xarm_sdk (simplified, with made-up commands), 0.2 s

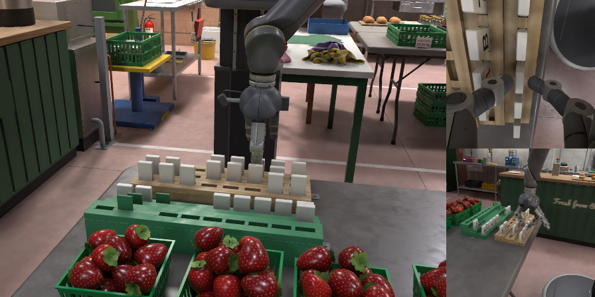R 432 106 70, 2 0 -100, -100 -4 -2, 19, tips 0 -22 176, 30 116 164, 0 20 178, -30 124 157. Base. Camera 1423 217 500, -91 -18 -38, -20 98 2
arm.set_servo_cartesian([432.5, 106.3, 69.9, -179.1, -0.1, -88.0])
arm.set_gripper_position(104)
arm.move_thumb(0.0, -21.9, 175.6)
arm.move_index(30.3, 116.1, 164.3)
arm.move_middle(0.0, 20.0, 178.4)
arm.move_ring(-30.3, 124.2, 157.2)
base.move(0.0, 0.0, 0.0)

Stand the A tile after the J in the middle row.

arm.set_servo_cartesian([431.7, 106.0, 64.8, -179.0, -0.1, -88.0])
arm.set_gripper_position(103)
arm.move_thumb(0.0, -22.1, 175.6)
arm.move_index(30.3, 120.4, 160.2)
arm.move_middle(0.0, 20.1, 178.3)
arm.move_ring(-30.3, 124.5, 156.9)
base.move(-0.2, 0.0, 0.0)
